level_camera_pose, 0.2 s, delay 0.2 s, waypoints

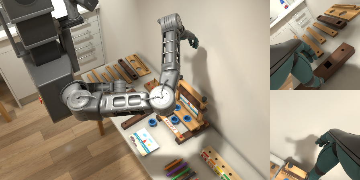R 214 829 1038, 0 100 0, 85 0 53, 96, tips 15 -12 123, 21 106 124, 4 106 125, -13 107 122. L -144 1307 1165, 2 100 4, 36 3 -93, 52, tips 15 -13 124, 24 -80 125, 6 -80 125, -10 -40 66. Base. Camera 1366, -2 73 68, 100 3 0
R554707509500600500585500553096t500500500i500500500m500500500r500500500 L464827541502600504536503407052t500500500i500500500m500500500r500500500 B500500500

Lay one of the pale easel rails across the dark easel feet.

L464824541508599510506509401053t500501500i500499500
